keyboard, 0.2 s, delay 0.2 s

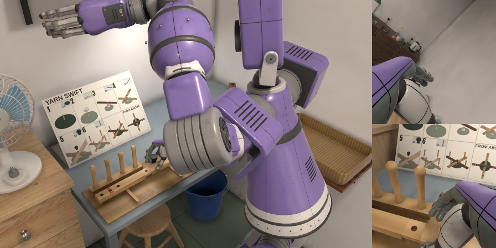R -129 953 1087, -38 87 -33, -65 1 76, 44, tips 15 17 124, 24 77 126, 7 76 125, -10 40 66. L -236 229 736, -76 20 62, 62 -6 78, 96, tips 15 12 123, 21 -106 124, 4 -106 125, -13 -107 122. Base. Camera 1014, 0 57 82, 100 0 0

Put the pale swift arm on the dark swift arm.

R> f5 x7 thumb 0 5 0 index 0 -5 0 middle 0 -5 0
